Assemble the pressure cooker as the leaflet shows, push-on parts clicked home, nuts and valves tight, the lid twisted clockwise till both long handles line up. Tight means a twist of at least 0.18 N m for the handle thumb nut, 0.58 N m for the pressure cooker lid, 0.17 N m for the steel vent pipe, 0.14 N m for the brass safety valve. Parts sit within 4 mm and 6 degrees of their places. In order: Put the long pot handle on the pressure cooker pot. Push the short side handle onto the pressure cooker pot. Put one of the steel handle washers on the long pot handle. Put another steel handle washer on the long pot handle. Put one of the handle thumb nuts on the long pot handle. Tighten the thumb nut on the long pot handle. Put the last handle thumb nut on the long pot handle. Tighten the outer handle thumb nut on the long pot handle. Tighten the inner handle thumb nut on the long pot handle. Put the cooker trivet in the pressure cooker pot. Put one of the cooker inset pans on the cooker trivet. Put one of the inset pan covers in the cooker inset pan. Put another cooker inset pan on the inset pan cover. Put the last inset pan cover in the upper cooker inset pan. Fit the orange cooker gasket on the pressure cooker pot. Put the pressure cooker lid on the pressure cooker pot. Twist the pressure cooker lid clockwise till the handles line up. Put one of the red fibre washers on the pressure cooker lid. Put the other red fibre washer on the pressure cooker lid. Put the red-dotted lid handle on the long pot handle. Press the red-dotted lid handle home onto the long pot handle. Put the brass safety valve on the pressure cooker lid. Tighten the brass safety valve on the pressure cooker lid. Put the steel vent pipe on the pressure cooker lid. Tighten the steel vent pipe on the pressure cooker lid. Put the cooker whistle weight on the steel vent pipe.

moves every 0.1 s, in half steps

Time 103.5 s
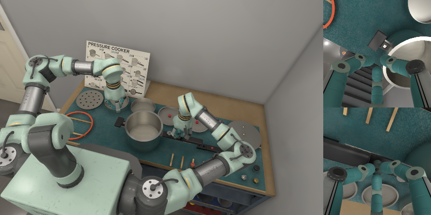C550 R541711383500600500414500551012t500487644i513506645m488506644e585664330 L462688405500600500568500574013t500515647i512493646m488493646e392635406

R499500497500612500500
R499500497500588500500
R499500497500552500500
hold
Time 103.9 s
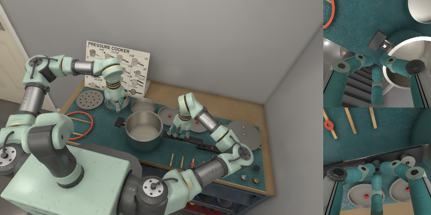C550 R541711383500600500449500586012t500487644i513506645m488506644e584668330 L462688404500600500567500574013t500515647i512493646m488493646e392635406

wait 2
Rt500521487i470484476m528484477
Rt500515492i476488484m522488485
R498500496499496497500t500502499i491496496m507497496
R498498496499478497500t500493502i503503501m496503501
R498498496500452500500t500491503i505504502m494504502
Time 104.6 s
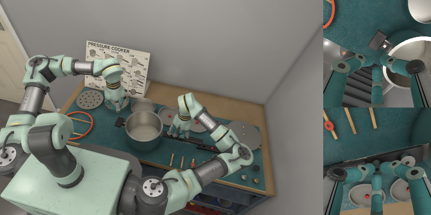C550 R541711383501600500446500584012t500487644i513507645m487506644e584667330 L462688404500600500567501574013t500515647i512493646m488493646e392635406

R499498497500416500500t500490503i506504502m494505502
R498498499500388500500t500494502i506504502m494505502
R498496499501372498500t500499500
R498496499500368500500t500501500i501501501m500500501
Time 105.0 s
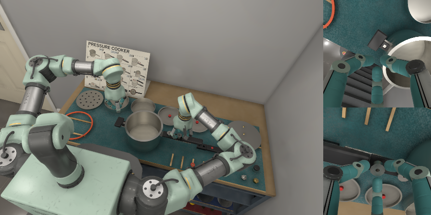C550 R541711383500600500408500539029t500478647i519511647m481512647e585663330 L462688404500600500567501574013t500515647i512493646m488493646e392635406

R498496499500368500500t500502500i499499500
R498496499498366499500m502498500
R498496499501366498500
R497496498500366500500
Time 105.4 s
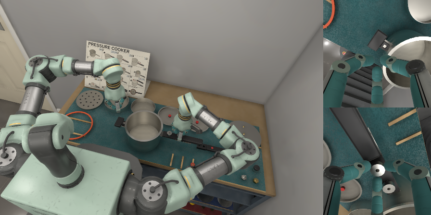C550 R541711383500600500409500459026t500480647i519511647m482510647e586658329 L462688404500600500567501574013t500515647i512493646m488493646e392635406

R497496498500368500500
R498496499500368500500
R498496499501368498500
R498496499500366500500
